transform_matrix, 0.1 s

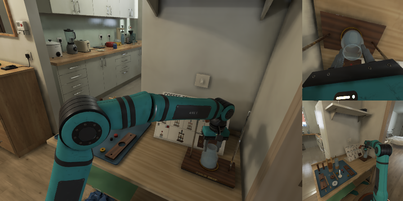R 396 -649 122, 0 -1 -100, 0 100 -1, 50. Base. Camera -217 -338 676, 90 -1 -44, 1 -100 4
matrix: -1.000 0.003 0.002 0.396 0.003 1.000 -0.012 -0.649 -0.002 -0.012 -1.000 0.122; gripper: 0.050
base: 0.000 0.000 0.000

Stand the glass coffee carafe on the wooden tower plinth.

matrix: -1.000 0.003 0.006 0.393 0.003 1.000 0.000 -0.653 -0.006 0.000 -1.000 0.124; gripper: 0.039
